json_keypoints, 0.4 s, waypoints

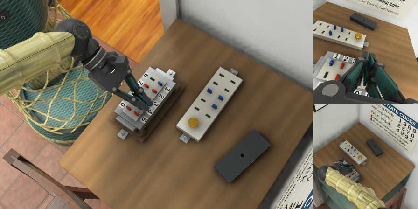R 640 157 88, 72 18 -67, 24 -97 0, 3. Camera 954 64 858, -34 14 -93, 62 77 -11
{"arm": {"points": [552.6, 134.8, 168.1, 636.8, 167.6, 88.3, 642.3, 145.5, 88.3]}}

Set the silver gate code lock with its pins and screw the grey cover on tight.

{"arm": {"points": [552.8, 134.3, 167.7, 635.3, 172.6, 87.7, 643.4, 140.9, 87.5]}}
